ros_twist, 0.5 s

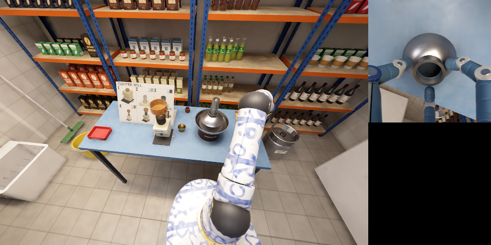R 468 -364 51, -1 0 -100, 97 -25 -1, 56, tips 0 -37 146, 31 17 146, -31 18 146. Base. Camera 18 139 753, 67 -10 -74, -14 -99 0

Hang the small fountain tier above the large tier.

twist: {linear: {x: -0.001, y: 0.000, z: -0.009}, angular: {x: 0.00, y: 0.00, z: 0.00}}
gripper: {position: 0.053}
thumb: {thumb_x: 0.000, thumb_y: 0.007, thumb_z: 0.001}
index: {index_x: -0.001, index_y: 0.001, index_z: 0.001}
middle: {middle_x: 0.002, middle_y: -0.003, middle_z: 0.003}
cmd_vel: {linear: {x: 0.000, y: 0.000}, angular: {z: 0.000}}
